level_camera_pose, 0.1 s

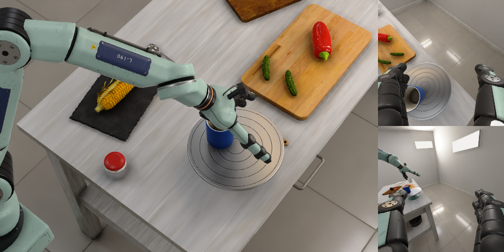R -391 1230 231, 92 12 37, 34 20 -92, 152, tips 0 -92 177, 15 90 178, -15 90 178. L 116 1301 833, 65 76 7, 20 -9 -98, 152, tips 0 92 177, 15 -91 178, -15 -91 178. Camera 2462, -3 84 54, 100 3 0
R402808308592512537534520408152t500500500i500500500m500500500 L529825458565576507520491402152t500500500i500500500m500500500

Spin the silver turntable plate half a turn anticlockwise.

L536827459559580514528497404152
